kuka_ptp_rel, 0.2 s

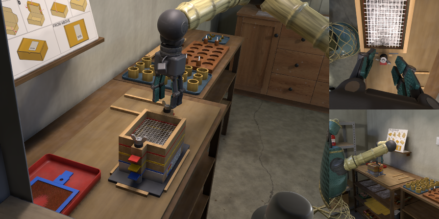R joints 114 25 76 104 -70 -82 0, 676 39 191, 0 0 -100, 97 -25 0, 54. Torso joints 547. Base. Camera 357 951 675, 30 -83 -48, -93 -37 6

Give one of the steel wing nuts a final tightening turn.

PTP_REL {A1 -0.85, A2 0.07, A3 -0.50, A4 0.39, A5 -0.86, A6 0.64, A7 -0.44}
